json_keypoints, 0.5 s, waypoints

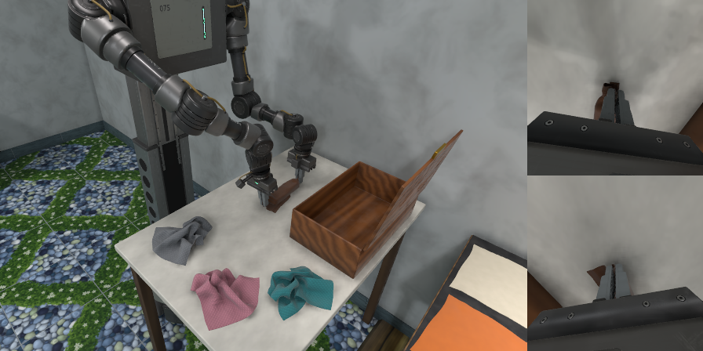R 445 71 21, 7 13 -99, -100 1 -7, 5. L 444 280 21, 0 0 -100, 100 0 0, 4. Base. Camera 1098 -664 822, -55 61 -57, 72 69 4
{"right": {"points": [436.9, 55.8, 139.3, 457.1, 70.8, 21.3, 432.6, 70.9, 19.7]}, "left": {"points": [444.7, 280.2, 141.3, 456.6, 280.1, 21.2, 432.2, 280.2, 21.3]}, "base": [0.0, 0.0, 0.000]}

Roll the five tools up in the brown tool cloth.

{"right": {"points": [425.3, 55.1, 138.8, 447.9, 69.9, 21.2, 421.3, 70.1, 19.1]}, "left": {"points": [429.5, 281.0, 139.9, 440.1, 280.9, 19.9, 420.1, 281.0, 19.8]}, "base": [0.0, 0.0, 0.001]}
